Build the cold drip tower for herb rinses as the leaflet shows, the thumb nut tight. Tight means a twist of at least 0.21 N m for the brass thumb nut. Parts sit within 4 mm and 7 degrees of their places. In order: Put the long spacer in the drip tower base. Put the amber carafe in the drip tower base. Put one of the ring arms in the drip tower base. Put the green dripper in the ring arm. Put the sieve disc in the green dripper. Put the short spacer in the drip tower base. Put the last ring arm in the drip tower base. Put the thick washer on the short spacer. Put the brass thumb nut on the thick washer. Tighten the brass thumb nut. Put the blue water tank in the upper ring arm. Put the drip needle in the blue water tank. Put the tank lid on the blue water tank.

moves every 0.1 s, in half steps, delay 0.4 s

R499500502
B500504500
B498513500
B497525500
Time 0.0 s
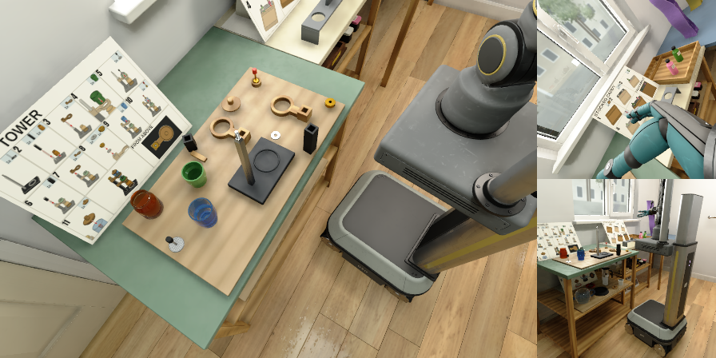C564 R556589440401509489494541591081t513490603i518589604m503590605e603532356

B495537500
B494548500
B493556501
B493561501
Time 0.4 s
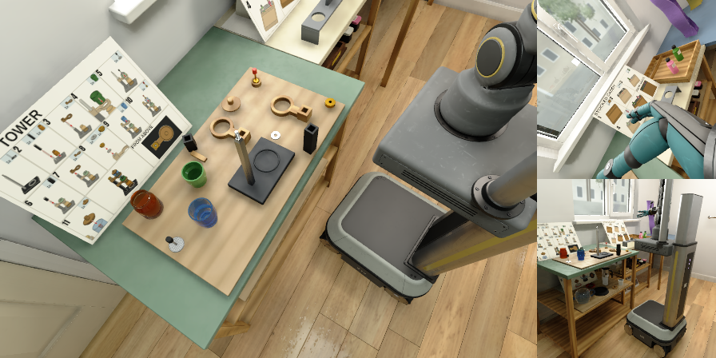C564 R553589436401509489494542591081t513490603i518589604m503590605e600532351

B492563500
B492562500
B493559500
B494554500
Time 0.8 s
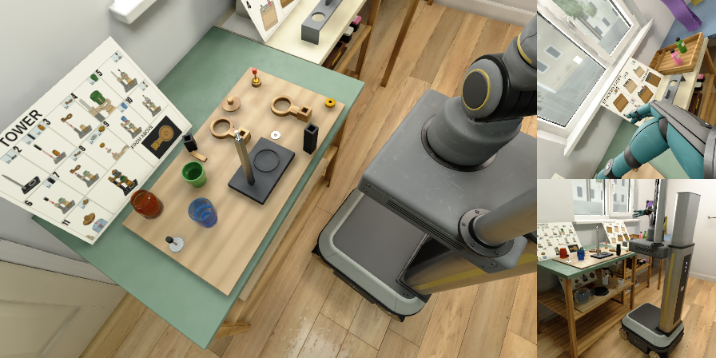C564 R540589416401509489494541591081t513490603i518589604m503590605e587532332

B494546500
B495535500
B497522500
B499510500
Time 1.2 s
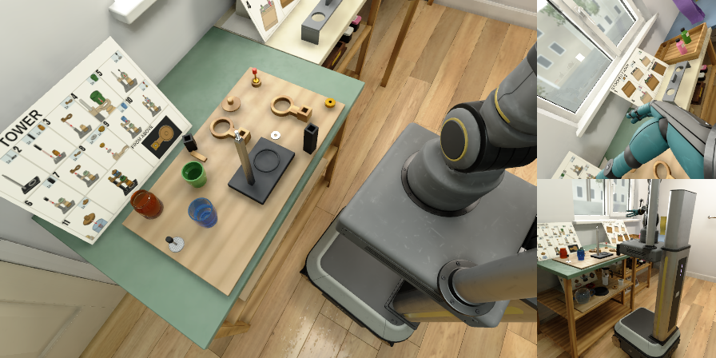C564 R526589394401509489494541591081t513490603i518589604m503590605e573532310

hold
hold
hold
hold
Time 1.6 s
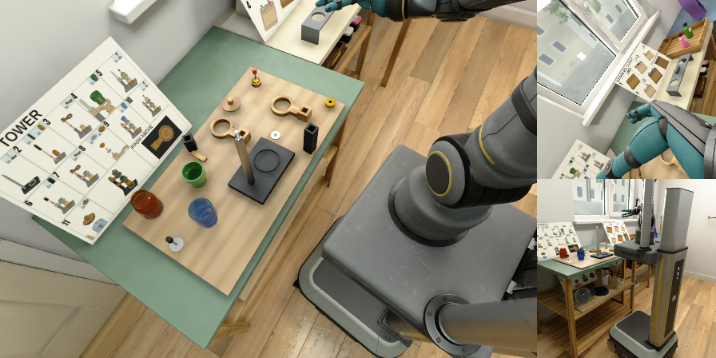C564 R520589384401509489494541591081t513490603i518589604m503590605e567532301

R500516496503490495500t500505501i500495501m500495500
R503534488509480489500t500510501i500490501m500489500
R505562480516468481500t500511501i500488501m500488500
R504582472521458475500t500513500i500488500m500488500
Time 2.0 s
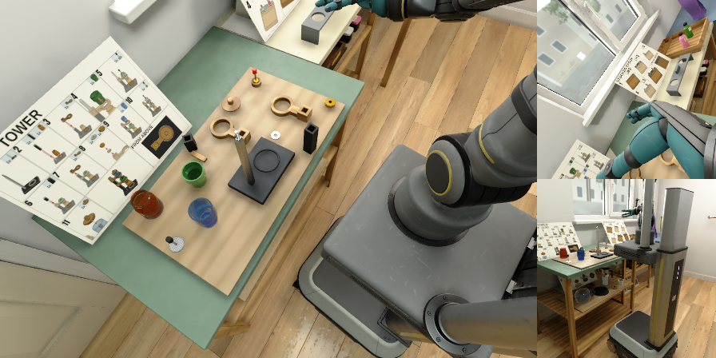C564 R520589385401509489494541591081t513490603i518589604m503590605e567532301

R501600466526450471500t500511500i500490500m500489500
R497606461530446471500i500496500m500497500
R493608457534444473500t500502500m500499500
R488608454536444474500t500504500i500498500m500499500
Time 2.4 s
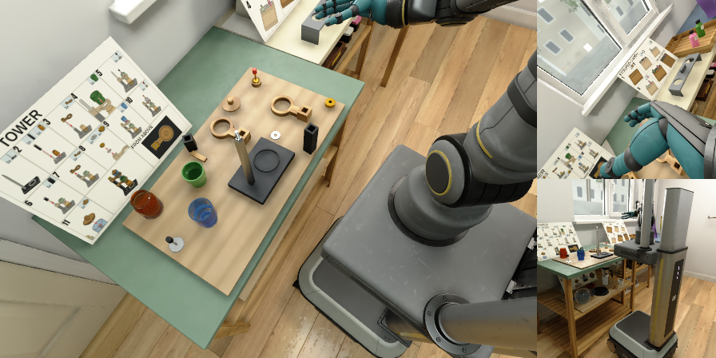C564 R521598381405520475483535592063t513501605i518576606m503578605e567532308

R485606454538444478500t501515498i500490499m500494499
R486604457539446481500t500501500i500499500m500498500
R490600462541448485500i500501500m500498500
R495594465539450488500i500504500
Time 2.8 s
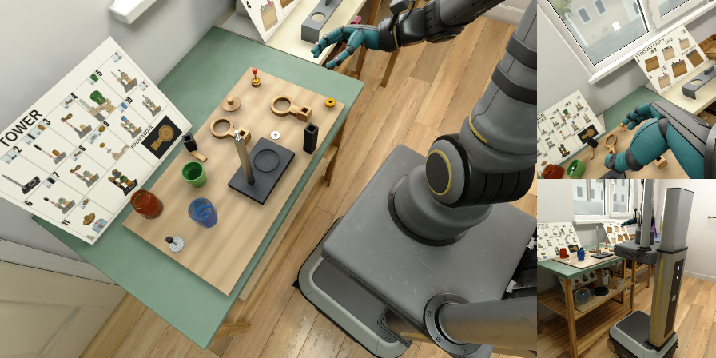C564 R521617373422541453458522588052t513508605i518572606m503573605e566535322

R497578473535458492500
R499560478526470494500
R498536487515482497500
hold
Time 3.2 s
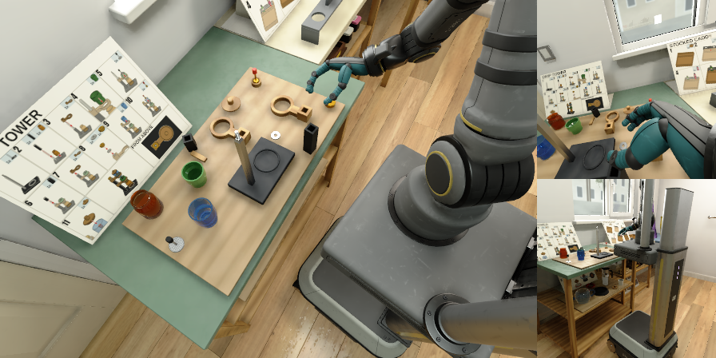C564 R520636366443560444434508575046t513511605i518570605m503570605e563541333

hold
hold
hold
R503502511503498499500
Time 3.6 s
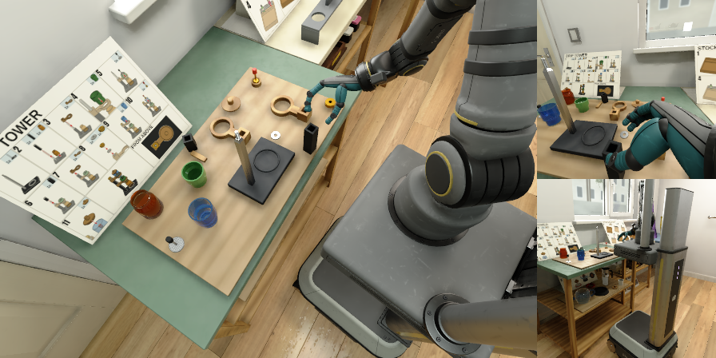C564 R520644363453568444424501565048t513509605i518570605m503569605e562544339

R503508518505496499500
R502516513
R496522500
R494518494
hold
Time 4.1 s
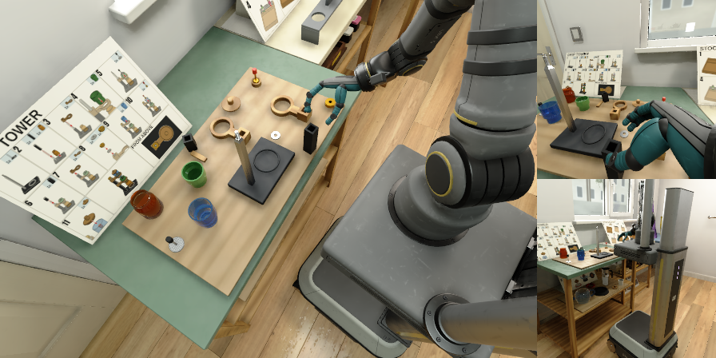C564 R520644364454569444423500564048t513509605i518570605m503569605e562545339

hold
hold
hold
R491514492
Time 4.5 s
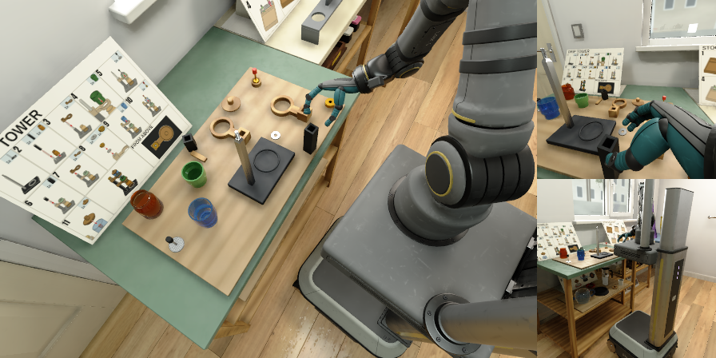C564 R519647364454569444423500564048t513509605i518570605m503569605e562547341

R484528484
R479536476
R481536477
R487524483
hold
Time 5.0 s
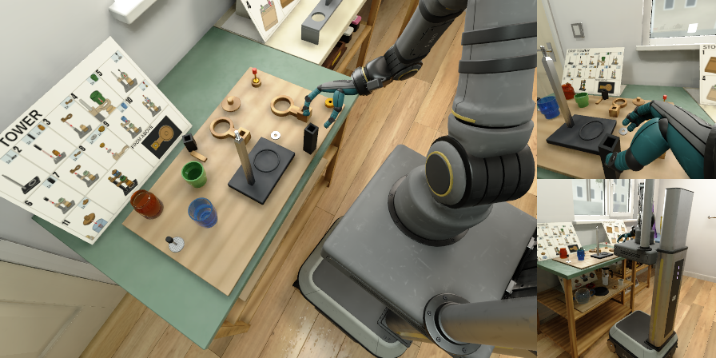C564 R518649363454569444423500563048t513509605i518570605m503569605e561548343

hold
hold
hold
Rt500506500i500494500m500495500
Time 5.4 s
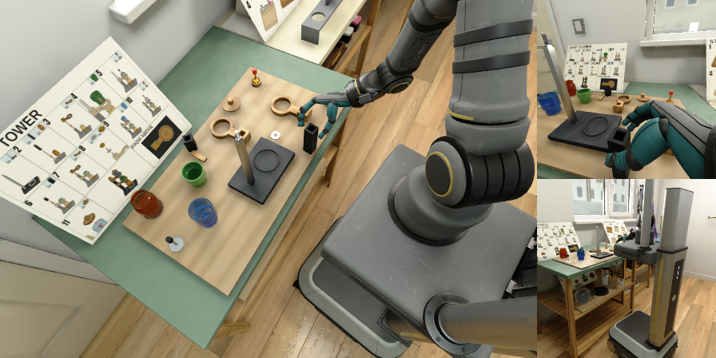C564 R516654360454569444423500563048t513509605i518570605m503569605e560550345

Rt500512500i500489500m500489500
Rt500512500i500488500m500488500
Rt500511500i500488500m500488500
Rt500508500i500492500
Rt500504498i500497499m500499499
Rt501512496i500495498m500498498
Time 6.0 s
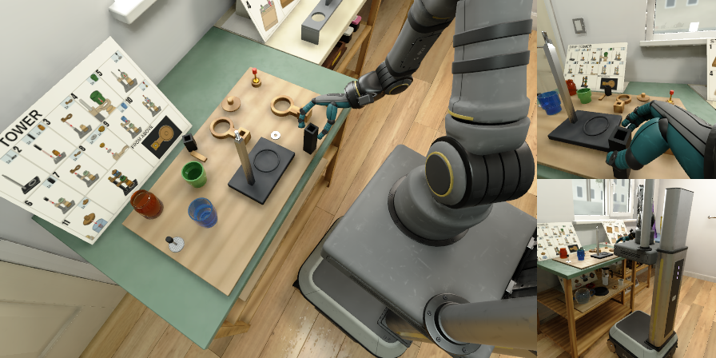C564 R516654360454570444423500564034t513516605i518563605m503563605e560550345

Rt502520493i499490496m500496497
R497488501
R494468499500498500500i499487496m500493498
R479440492500496500500
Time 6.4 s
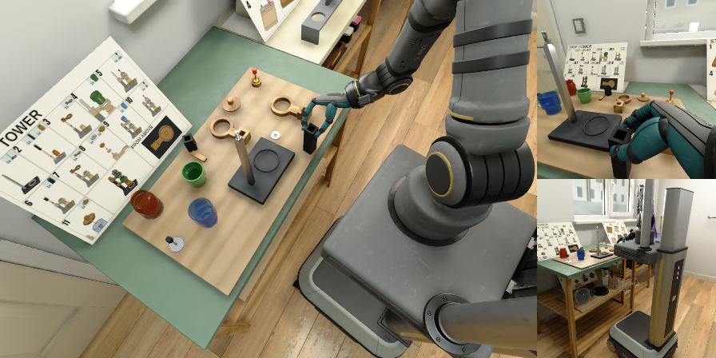C564 R516654360454570444423500564023t513521605i518556605m503557605e560550345

R458418480500492500500
R439402469500490500500
R426392460500490500500
R420386454500492500500
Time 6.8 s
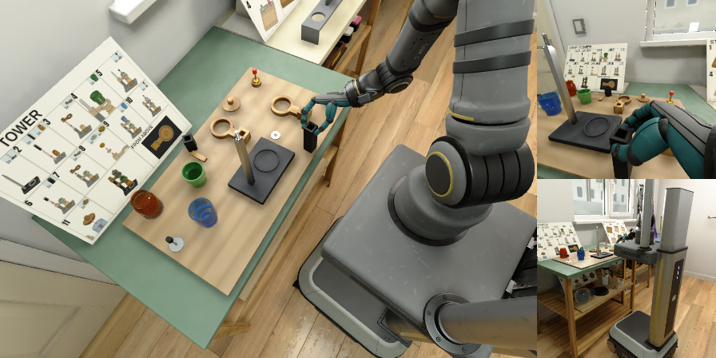C564 R515651360455570444422500563021t513523604i517556605m503557605e560547342

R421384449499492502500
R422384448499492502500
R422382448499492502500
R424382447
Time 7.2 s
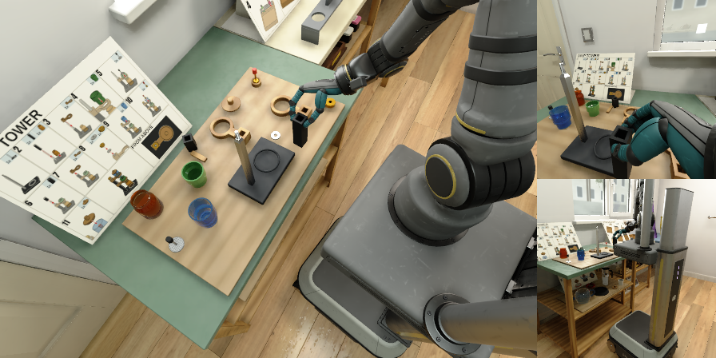C564 R505635354458570442419500559021t513523604i517556605m503556605e559537325

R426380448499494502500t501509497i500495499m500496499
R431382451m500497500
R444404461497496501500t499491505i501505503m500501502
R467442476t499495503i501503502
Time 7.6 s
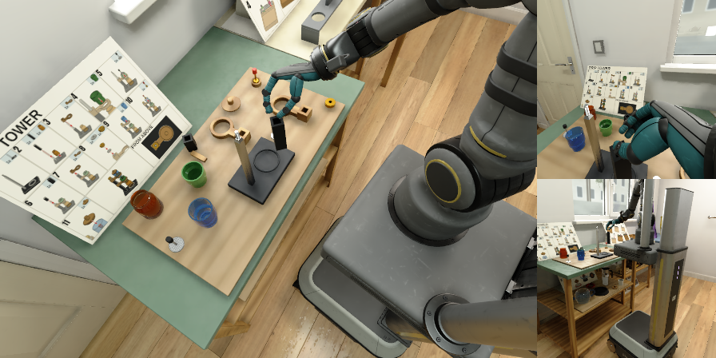C564 R492615345461570440417500555000t514536600i517546602m503551603e562532307

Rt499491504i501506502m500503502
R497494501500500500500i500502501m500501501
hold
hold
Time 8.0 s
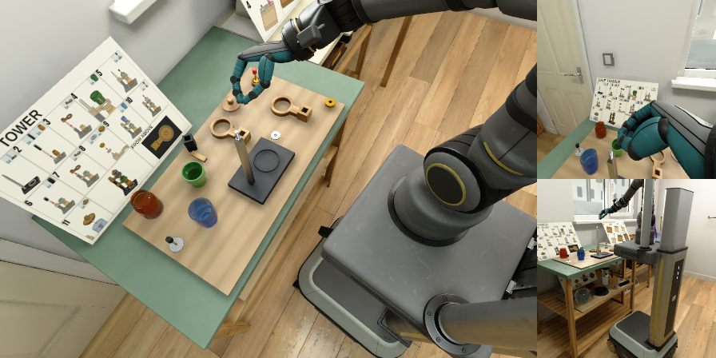C564 R481596337462570439415500553001t514535602i517548604m503549604e566532298

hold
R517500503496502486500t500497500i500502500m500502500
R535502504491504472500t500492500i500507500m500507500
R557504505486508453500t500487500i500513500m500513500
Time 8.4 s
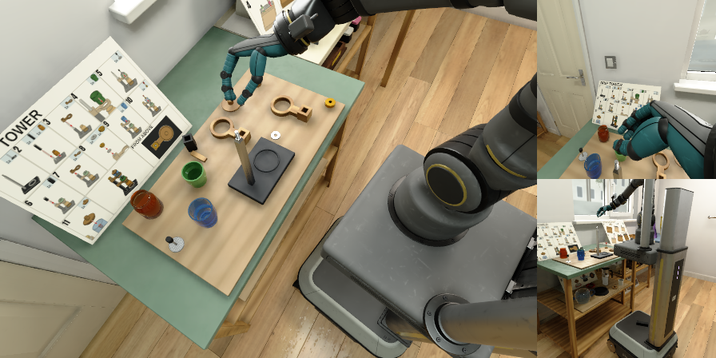C564 R480595336462570439415500553010t513528604i518551605m503551605e566532297

R572508507481508441500t500483500i500517500m500517500
R582510511479508432500
R582510511476506433500m500507500
R573508510479504441500
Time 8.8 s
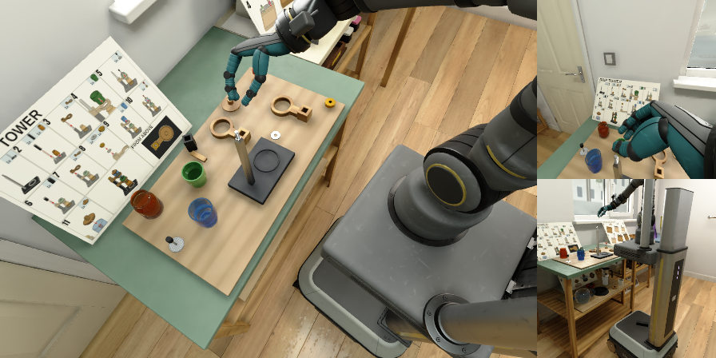C564 R484595336468571437416510554018t513524605i518555605m503555605e566532296

R556506507482502455500
R534504506489500471500
R516502505495500485500
hold
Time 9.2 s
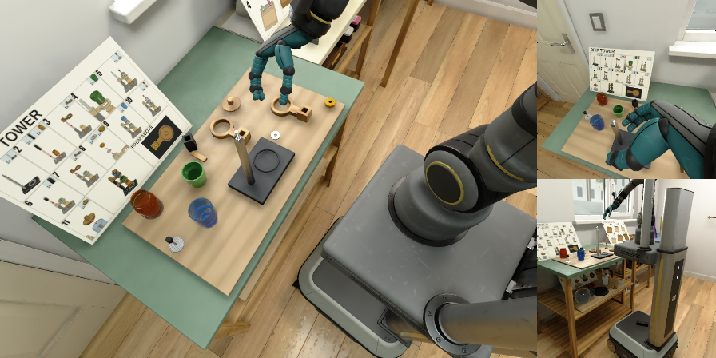C564 R498596337492570429429546554047t513510605i518569605m503569605e566532297

hold
hold
R513506505495502493500
R530514513491506483500
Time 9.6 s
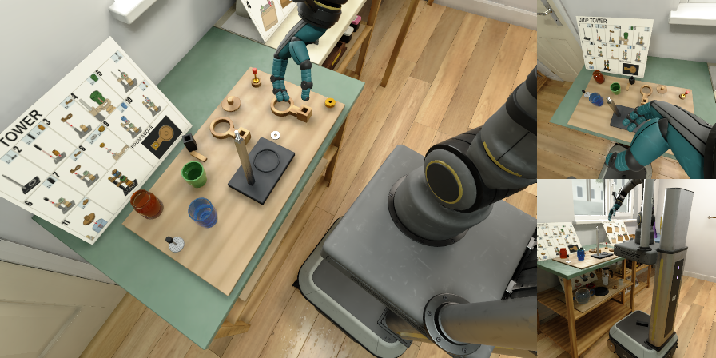C564 R504597338502566425439560551048t513509604i518570605m503569605e565532299

R553524524484512468500
R576534533479518456500
R602544539474522441500
R625548543469524431500
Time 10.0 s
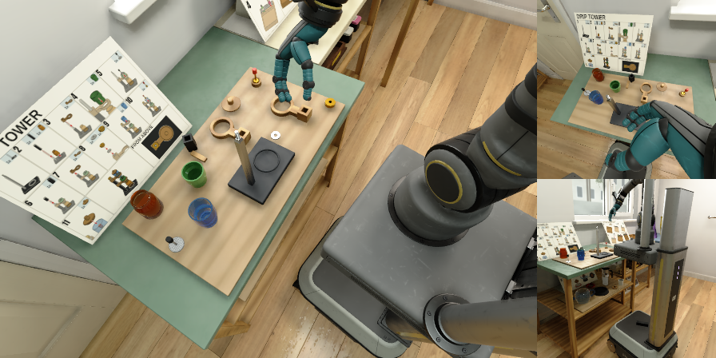C564 R506598338504564424442564551048t513509604i518570605m503569605e564532300

R642548546466522423500
R652546545467520418500
R657544540466514420500
R660542535465508422500
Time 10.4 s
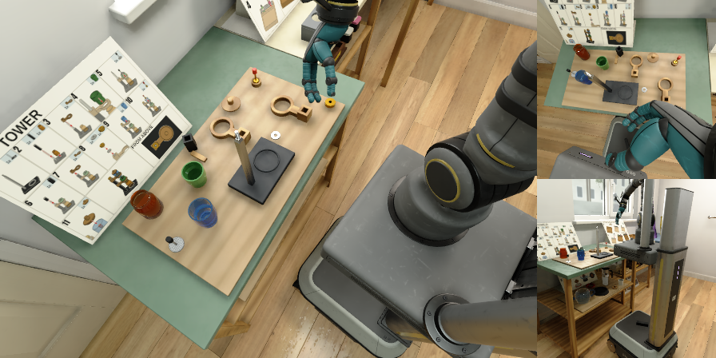C564 R522604344512550414471584545048t513509604i518570605m503569605e562532309

R662542532461498429500
R661544529456490437500
R660550524449482452500e506566605
R656560519445476468500e516576604
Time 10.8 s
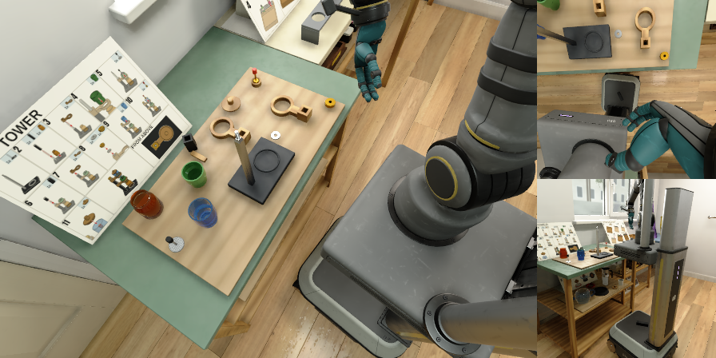C564 R549611351520524405517595527048t513509604i518570605m503569605e560536324

R649574510440470488500
R642590502438466508500
R631604490436464527500
R619616482436464542500
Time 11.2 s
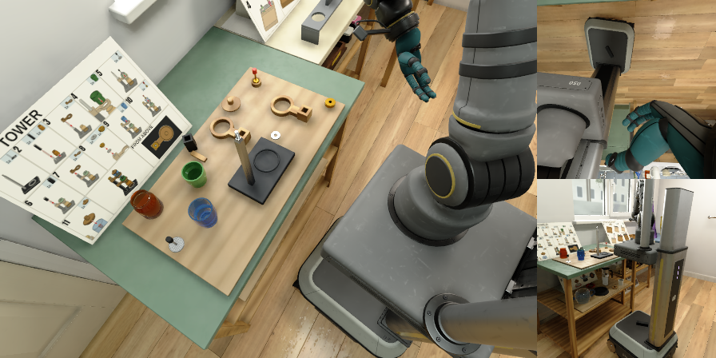C564 R576618355529489405545589503048t513509604i518570605m503569605e560547342

R602624471438464554500
R587630465443466562500
R569636457446468568500e549586531
R556638452449470572500e551582523
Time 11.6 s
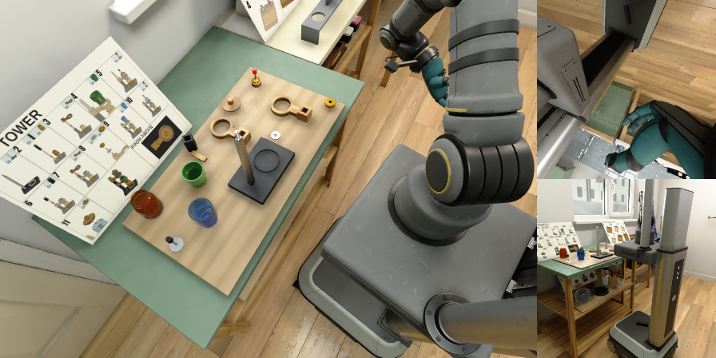C564 R600634355549460423538590478048t513509604i518570605m503569605e566563356

R540640447454470575500e549576515
R526638443456472576500
R512640440459472578500
R500638436464472578500
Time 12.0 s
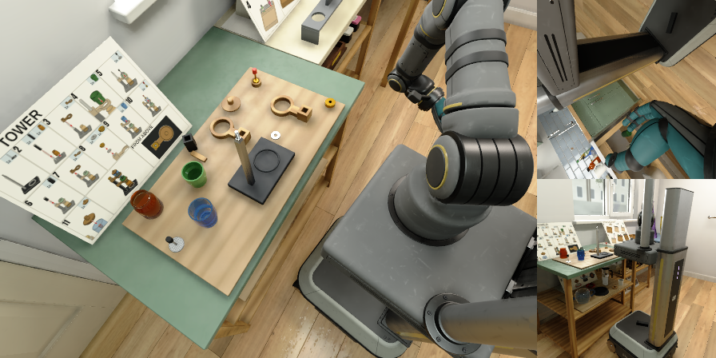C564 R614657349577462448511587452048t513509604i518570605m503569605e574579363

R486638432465472579500
R472636428469472581500e535570492
R457632426471470582500e535568488
R444626426473470582500e532566484
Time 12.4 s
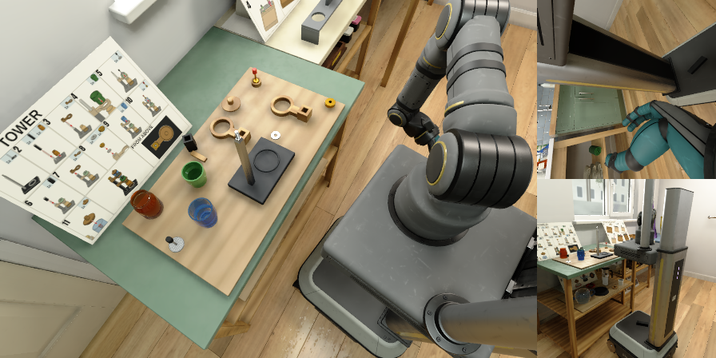C564 R618682340595491469484570431048t513509604i518570605m503569605e580592364

R430618422476470581500
R418614422481472581500
R407602421483472581500
R397592422485472582500
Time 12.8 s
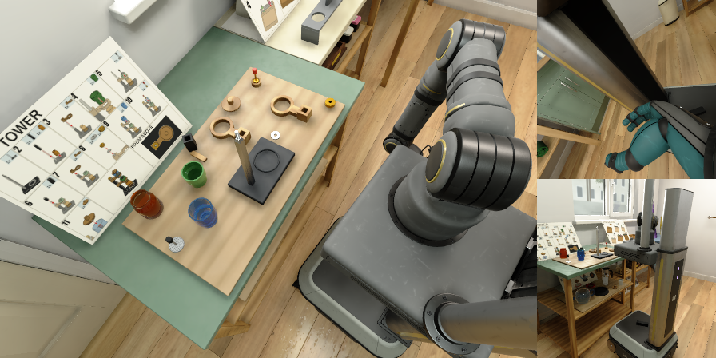C564 R612706328593532483470544416048t513509604i518570605m503569605e586605362

R388582421488474581500e510556478
R383572423490474577500e510556476
R388556430494478570500e506550478
R399540439495480560500e500542479
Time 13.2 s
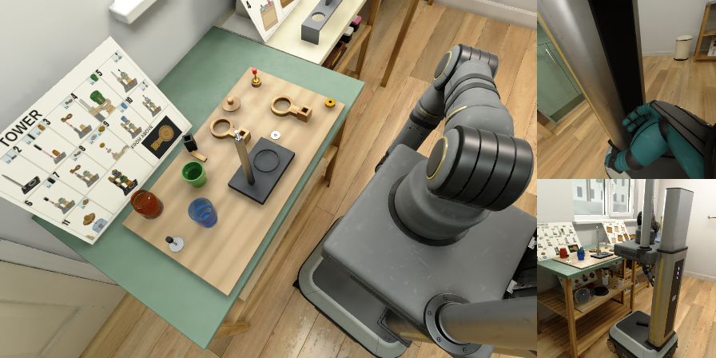C564 R597726315571570492470519407048t513509604i518570605m503569605e587616359

R420526454498486547500
R441516466499490534500
R464508482
R483502493499498509500
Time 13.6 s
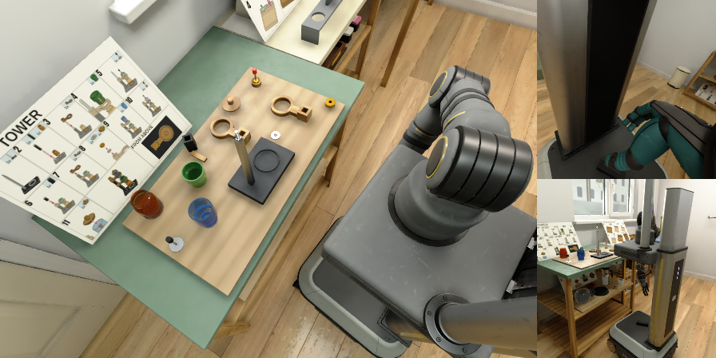C564 R577738302537593495479503402048t513509604i518570605m503569605e588625356

hold
hold
hold
R500500500
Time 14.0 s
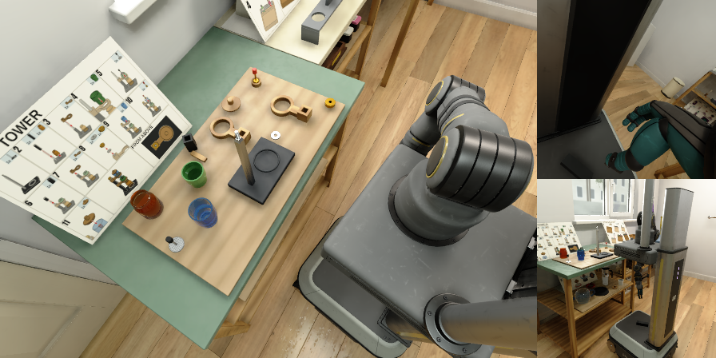C564 R568740298523597496483500401048t513509604i518570605m503569605e587628354

R500504500e502506501
R500514500e502514501
R500524500e500526500
R500536500e500536500
R500548500e500546500
